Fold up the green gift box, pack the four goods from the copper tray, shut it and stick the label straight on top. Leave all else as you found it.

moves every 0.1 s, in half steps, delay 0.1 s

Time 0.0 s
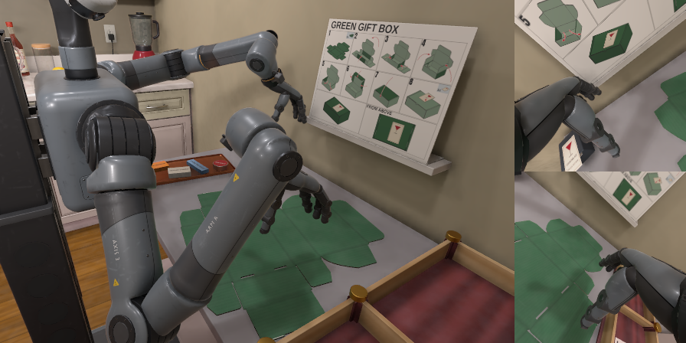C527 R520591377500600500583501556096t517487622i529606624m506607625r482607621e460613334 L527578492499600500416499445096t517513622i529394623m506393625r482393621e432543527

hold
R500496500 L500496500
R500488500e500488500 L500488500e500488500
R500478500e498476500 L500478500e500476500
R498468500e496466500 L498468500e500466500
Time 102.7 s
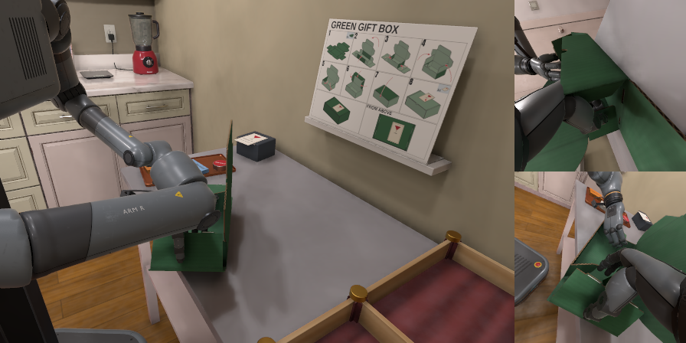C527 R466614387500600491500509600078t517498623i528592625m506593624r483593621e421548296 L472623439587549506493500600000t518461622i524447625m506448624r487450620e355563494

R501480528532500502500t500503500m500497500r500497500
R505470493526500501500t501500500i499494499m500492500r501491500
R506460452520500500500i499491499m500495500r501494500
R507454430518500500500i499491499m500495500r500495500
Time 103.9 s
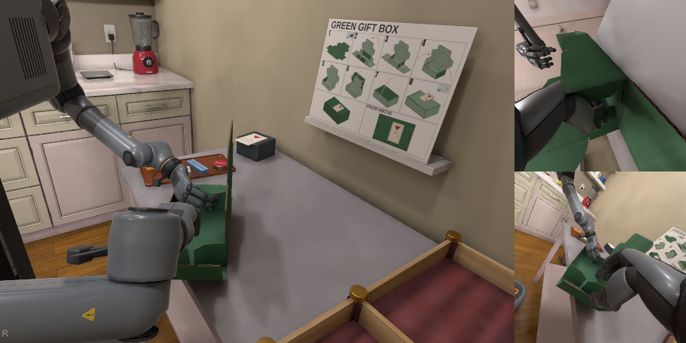C527 R467597352499593536498464593042t518519624i526575624m506580625r484582621e394544279 L472623439587548507492500600000t518461622i524447625m506448624r487450621e355564493

R502504482t499497500i500504501m500502500r500501500
Rt500499500i500502500r500501500
Ri500501500
R504504500
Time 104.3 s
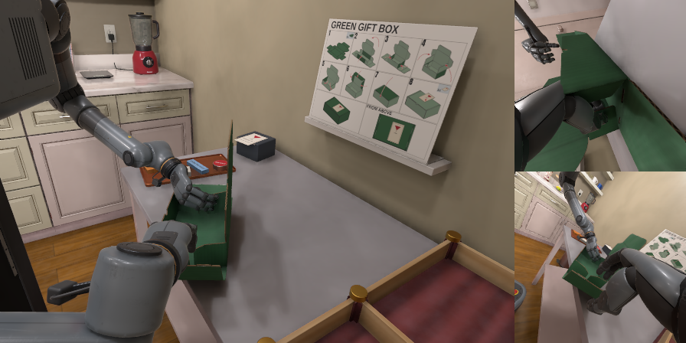C527 R467598348499593538498462593054t517512624i527582625m506583625r484583621e393544279 L472623439587548507492500600000t518461622i524447625m506448624r487450621e354564493

R513524496498500498500
R523546493499498496500
R527556491501498494500r500499500
R525558491501500494500
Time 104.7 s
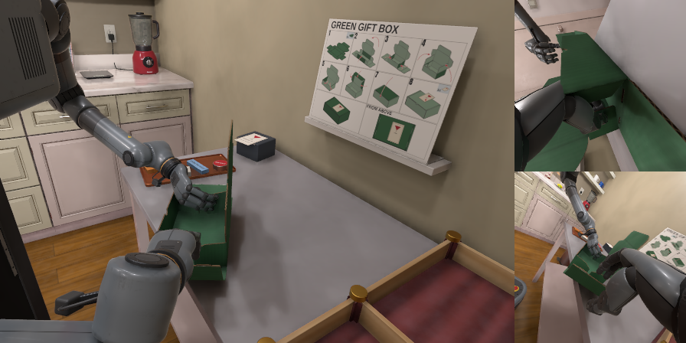C527 R470603347501593537497463593055t517511624i527582625m506583625r484583621e395546281 L472623439587548507492500600000t518461622i524447625m506448624r487450621e354564492

R525558491499500494500
R523554495499498494500
R514530514
R504506535
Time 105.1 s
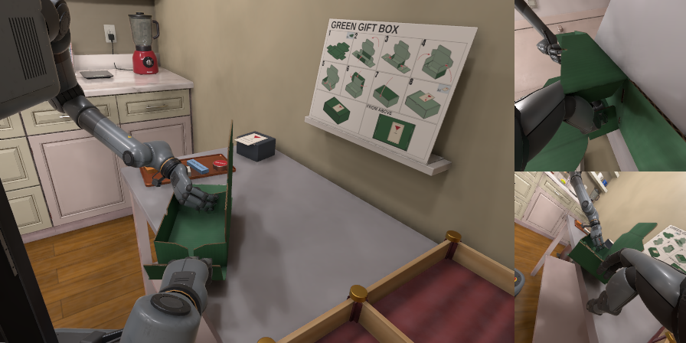C527 R475616346504592538494462592055t517511624i527582625m506583625r484582621e400552288 L472623439587548507492500600000t518461622i524447625m506448624r487450621e354564493

R500494546
R498490546e499510508
R500484546
R500478546
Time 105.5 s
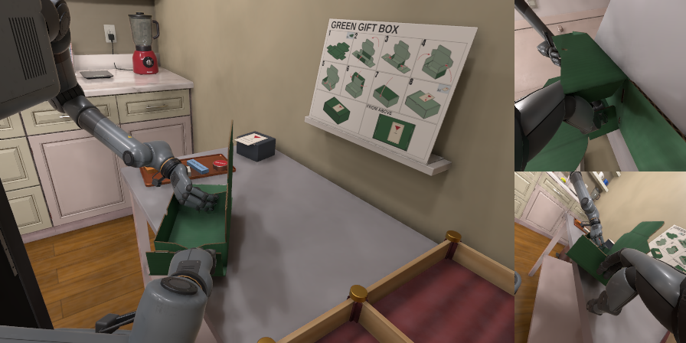C527 R475615354505593537494463593055t517511624i527582625m506583625r484582621e401554289 L472623439587548507492500600000t518461622i524447625m506448624r487450621e354564492

R500474548m500500499
R498474548
R500476548
R500480550m500501500
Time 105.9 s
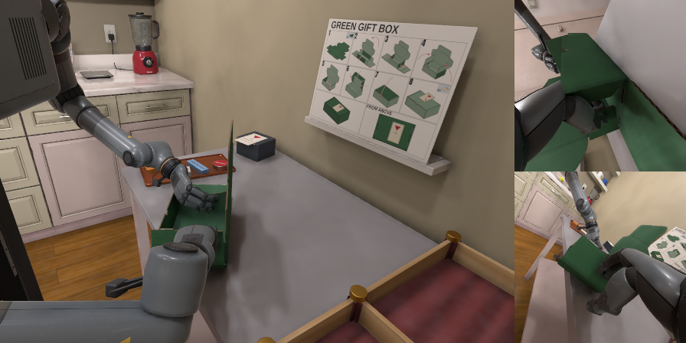C527 R475610364505593537494463593055t517511624i527582625m506582624r484582621e402554289 L472623439587548507492500600000t518461622i524447625m506448624r487450621e354564492

R500486552
R500490550m500501501
R500496550
R500506552i500502500
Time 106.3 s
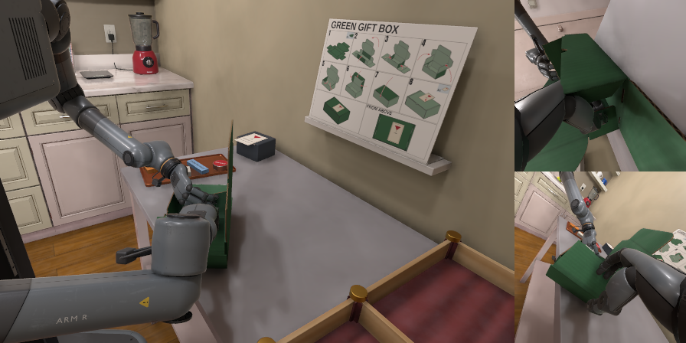C527 R474606375505593537494463593054t517511624i527581625m506583624r484582621e405554291 L472623439587548507492500600000t518461622i524447625m506448624r487450621e354564492

R500518548
R501528542
R500538534i500502500
R501542528
